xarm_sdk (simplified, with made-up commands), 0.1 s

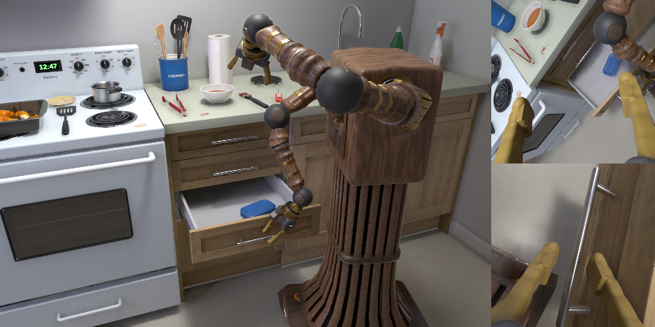R 343 -55 55, 54 -11 -84, 27 -91 30, 35. L 422 36 695, 5 -74 -67, -89 27 -37, 100. Camera 506 1236 969, -5 -90 -43, -100 6 -1
right.set_servo_cartesian([342.9, -55.5, 54.6, 160.4, -27.4, 25.9])
right.set_gripper_position(299)
left.set_servo_cartesian([421.7, 36.4, 695.2, -151.2, -40.6, -126.3])
left.set_gripper_position(850)

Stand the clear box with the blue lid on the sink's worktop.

right.set_servo_cartesian([326.5, -54.4, 111.5, 165.6, -24.1, 24.8])
right.set_gripper_position(521)
left.set_servo_cartesian([421.7, 36.2, 695.0, -151.2, -40.5, -126.3])
